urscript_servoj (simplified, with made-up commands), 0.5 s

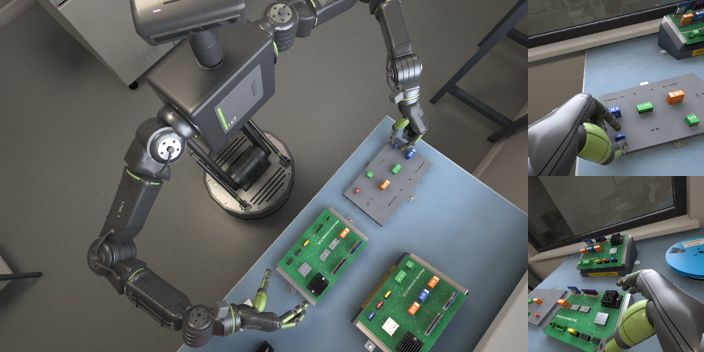R joints 28 69 -20 98 115 -50 22, 498 -281 104, -2 85 -53, 100 3 1, 96, tips 15 -12 123, 21 106 124, 4 106 125, -13 107 122, -28 104 102. L joints 81 77 -87 116 -111 43 -118, 486 265 35, 6 -44 -90, -99 -11 -1, 7, tips 15 -31 125, 16 -62 125, 6 -44 74, -10 -40 66, -21 -39 59. Torso joints 332. Base. Camera 433 -226 842, -23 17 -96, 74 67 -6
right: servoj([0.4806, 1.1992, -0.3418, 1.7102, 2.0150, -0.8686, 0.3822])
right: rq_move(0)
right: set_thumb([0.015, -0.012, 0.123])
right: set_index([0.021, 0.106, 0.124])
right: set_middle([0.004, 0.106, 0.125])
right: set_ring([-0.013, 0.107, 0.122])
right: set_little([-0.028, 0.104, 0.102])
left: servoj([1.4204, 1.3389, -1.5270, 2.0286, -1.9305, 0.7531, -2.0558])
left: rq_move(236)
left: set_thumb([0.015, -0.031, 0.125])
left: set_index([0.016, -0.062, 0.125])
left: set_middle([0.006, -0.044, 0.074])
left: set_ring([-0.010, -0.040, 0.066])
left: set_little([-0.021, -0.039, 0.059])
set_torso([0.332])
set_base([0.000, 0.000, 0.0000])

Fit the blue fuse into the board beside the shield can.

left: servoj([1.4097, 1.3347, -1.5309, 2.0263, -1.9478, 0.7449, -2.0454])
left: rq_move(255)
left: set_thumb([0.015, -0.038, 0.124])
left: set_index([0.016, -0.057, 0.125])
set_base([0.000, 0.000, 0.0001])
